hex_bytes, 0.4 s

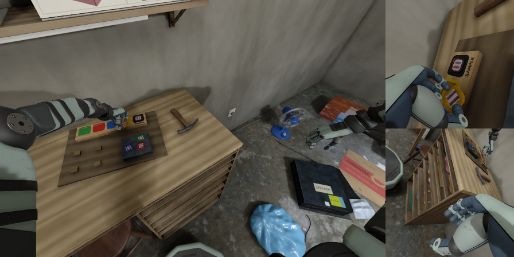R 484 501 353, 2 100 -4, -98 3 18, 42, tips 13 12 104, 18 66 105, 3 66 105, -11 67 102. L -321 536 506, -1 100 -1, -18 -1 -98, 18, tips 14 -18 91, 14 -60 92, 5 -38 53, -9 -36 47. Base. Head -8 48. Camera 590, 0 74 67, 100 0 0

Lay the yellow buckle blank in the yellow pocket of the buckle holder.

8008008008008008007B58008008008008008008008008008008008007316278AD8058112F2F67800800800800800800800800800800800800800800800800800
